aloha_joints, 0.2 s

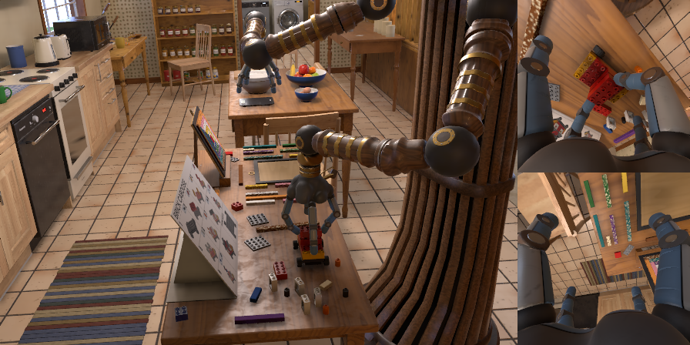R joints 29 66 79 95 -66 -102 -130, 259 -852 1074, 0 0 -100, 98 18 0, 195, tips 0 -110 179, 109 0 179, 0 109 179, -109 0 179. L joints 42 57 -111 110 52 -84 52, 512 66 856, 0 0 -100, -91 42 0, 57, tips 0 38 178, 118 0 177, 0 -38 177, -115 0 177. Torso joints 483. Base. Camera 1150 1199 1598, -36 -85 -39, -91 41 -4
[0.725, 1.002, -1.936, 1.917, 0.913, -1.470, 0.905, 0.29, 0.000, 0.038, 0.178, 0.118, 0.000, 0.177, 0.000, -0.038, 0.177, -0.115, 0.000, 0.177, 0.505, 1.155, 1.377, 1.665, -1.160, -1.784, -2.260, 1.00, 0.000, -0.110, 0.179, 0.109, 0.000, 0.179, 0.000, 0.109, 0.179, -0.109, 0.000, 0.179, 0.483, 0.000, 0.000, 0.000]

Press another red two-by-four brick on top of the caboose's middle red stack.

[0.724, 1.000, -1.937, 1.913, 0.912, -1.467, 0.903, 0.22, 0.000, 0.018, 0.168, 0.118, 0.000, 0.176, 0.000, -0.008, 0.163, -0.115, 0.000, 0.177, 0.505, 1.155, 1.377, 1.665, -1.160, -1.784, -2.260, 1.00, 0.000, -0.110, 0.179, 0.109, 0.000, 0.179, 0.000, 0.109, 0.179, -0.109, 0.000, 0.179, 0.483, 0.000, 0.000, 0.000]
